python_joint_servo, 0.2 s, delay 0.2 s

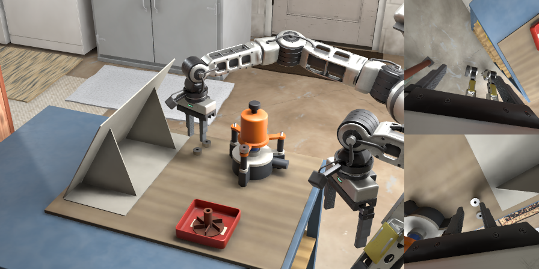R joints 107 48 -115 58 -74 86 -25, 543 -416 90, 0 0 -100, 52 -85 -1, 37. L joints 128 44 -108 95 118 -97 49, 434 212 233, 0 0 -100, 0 -100 0, 110. Torso joints 349. Base. Camera 949 947 963, -25 -81 -52, -95 30 -1
right.servo_j([1.864, 0.838, -2.008, 1.010, -1.287, 1.499, -0.432])
right.gripper.move(0.037)
left.servo_j([2.238, 0.768, -1.887, 1.666, 2.051, -1.690, 0.852])
left.gripper.move(0.110)
torso.move(0.349)
base.move(0.000, 0.000, 0.000)

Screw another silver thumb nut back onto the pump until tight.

right.servo_j([1.793, 0.874, -2.006, 1.028, -1.310, 1.419, -0.566])
